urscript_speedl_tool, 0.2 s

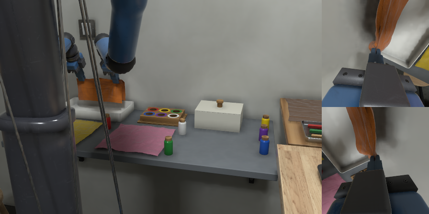R -217 396 1548, 13 87 47, 24 -49 84, 3. L -390 396 1599, 14 87 47, -24 49 -84, 2. Base. Camera 1360, 0 33 95, 100 1 0

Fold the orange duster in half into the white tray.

speedl(in_tool([-0.001, 0.005, 0.070, -0.02, 0.00, 0.00]), a=5) # right
rq_move(249) # right
speedl(in_tool([0.002, 0.000, 0.070, 0.06, 0.00, 0.01]), a=5) # left
rq_move(252) # left
set_base([0.000, 0.000, 0.00])
